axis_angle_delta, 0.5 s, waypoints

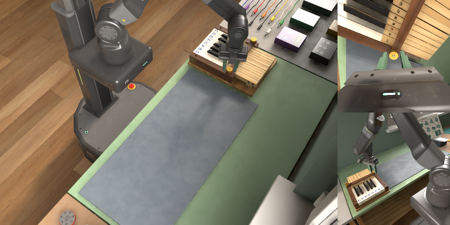R 525 198 91, 0 0 -100, 88 48 0, 34. Base. Camera 918 -766 1258, -33 45 -83, 81 59 -1

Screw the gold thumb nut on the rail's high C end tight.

position: -0.1 0.0 0.0; rotation: 0.00 0.00 1.00 55.4
base: 0.0 0.0 0.0
